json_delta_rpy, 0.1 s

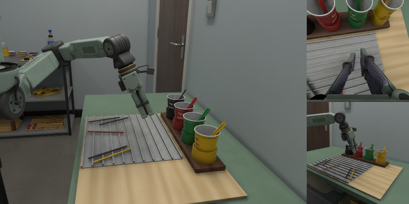R 681 19 136, 40 -19 -89, -19 -97 13, 13. Base. Camera 539 -736 455, 20 92 -35, 98 -20 4

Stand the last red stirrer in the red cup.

{"arm": {"position": {"x": -14.9, "y": 14.6, "z": -6.2}, "rotation": {"roll": 0.0, "pitch": 3.7, "yaw": -0.4}}}
